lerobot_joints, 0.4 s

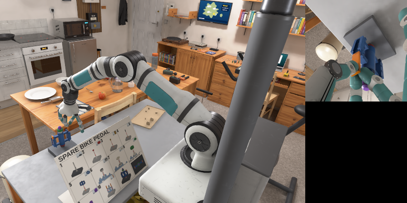R joints -5 59 64 1 43 -84, 802 73 1038, 24 4 -97, 2 100 4, 4, tips 0 -8 147, 89 -29 145, 7 9 147, -6 8 147, -89 -29 145. Torso joints 852. Base. Camera -119 563 1721, 52 -71 -47, -78 -62 7
{"j1.pos": -5.2, "j2.pos": 58.6, "j3.pos": 64.1, "j4.pos": 1.4, "j5.pos": 43.4, "j6.pos": -84.2, "grip.pos": 2, "thumb_x.pos": 0.0, "thumb_y.pos": -8.4, "thumb_z.pos": 147.1, "index_x.pos": 89.2, "index_y.pos": -28.7, "index_z.pos": 145.2, "middle_x.pos": 6.9, "middle_y.pos": 8.6, "middle_z.pos": 147.0, "ring_x.pos": -5.8, "ring_y.pos": 7.9, "ring_z.pos": 147.4, "little_x.pos": -88.8, "little_y.pos": -29.0, "little_z.pos": 145.2, "t1.pos": 851.8, "forward.pos": 0.0, "left.pos": 0.0, "turn_left.pos": 0.0}

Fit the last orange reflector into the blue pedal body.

{"j1.pos": -5.2, "j2.pos": 59.0, "j3.pos": 63.8, "j4.pos": 1.4, "j5.pos": 43.3, "j6.pos": -84.2, "grip.pos": 0, "thumb_x.pos": 0.0, "thumb_y.pos": -1.2, "thumb_z.pos": 143.3, "index_x.pos": 89.6, "index_y.pos": -28.9, "index_z.pos": 144.8, "middle_x.pos": 1.8, "middle_y.pos": 2.9, "middle_z.pos": 142.6, "ring_x.pos": -0.1, "ring_y.pos": 1.9, "ring_z.pos": 143.3, "little_x.pos": -89.6, "little_y.pos": -29.3, "little_z.pos": 144.9, "t1.pos": 851.8, "forward.pos": 0.0, "left.pos": 0.2, "turn_left.pos": 0.0}
